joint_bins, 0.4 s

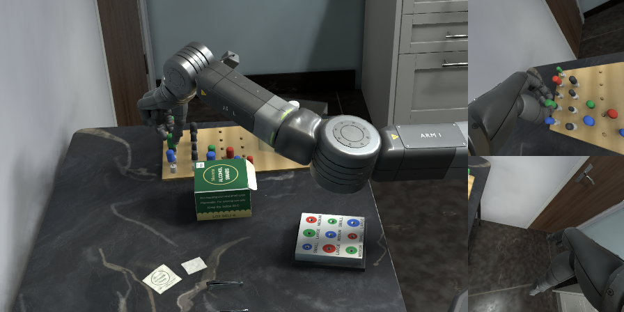R joints 152 39 -83 98 -89 97 -121, 565 -148 236, 0 0 -100, 100 0 0, 96, tips 15 -12 123, 21 106 124, 4 106 125, -13 107 122, -28 104 102. L joints 125 44 -81 53 96 -68 -15, 769 347 71, 4 -2 -100, -91 41 -5, 10, tips 15 -34 124, 24 -59 125, 6 -59 125, -10 -43 56, -22 -41 51. Torso joints 41. Camera 63 1330 796, 42 -73 -55, -88 -47 -5

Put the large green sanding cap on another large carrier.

128 128 128 128 128 128 128 255 128 128 128 128 128 128 128 128 128 128 128 128 128 128 128 125 130 128 131 127 130 129 0 128 130 129 128 127 128 128 127 128 128 128 128 128 128 128 128
